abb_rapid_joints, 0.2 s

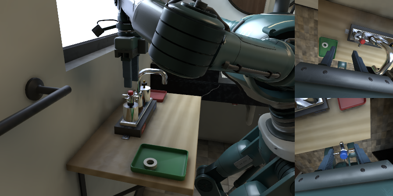R joints 108 37 -85 133 -68 91 -83, 275 -101 169, -1 0 -100, 0 -100 0, 57. L joints 109 49 -89 107 -73 101 -120, 419 206 203, -1 0 -100, 1 -100 0, 48. Torso joints 344. Base. Camera 229 762 392, 23 -89 -38, -97 -26 1
T_ROB_R: MoveAbsJ [108.5,37.5,-85.2,133.4,-67.8,91.1,-83.4], vmax, fine, tool0;
T_ROB_R: g_MoveTo 56.9;
T_ROB_L: MoveAbsJ [108.7,49.2,-88.9,107.2,-73.0,101.0,-119.9], vmax, fine, tool0;
T_ROB_L: g_MoveTo 48.4;
Set_torso [343.9];
Set_base [0.0,0.0,0.0];

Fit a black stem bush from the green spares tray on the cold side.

T_ROB_R: MoveAbsJ [108.4,37.4,-85.2,133.2,-67.9,91.2,-83.5], vmax, fine, tool0;
T_ROB_R: g_MoveTo 45.8;
T_ROB_L: MoveAbsJ [107.8,53.4,-89.0,108.7,-74.3,101.5,-122.7], vmax, fine, tool0;
Set_base [0.2,0.0,0.0];
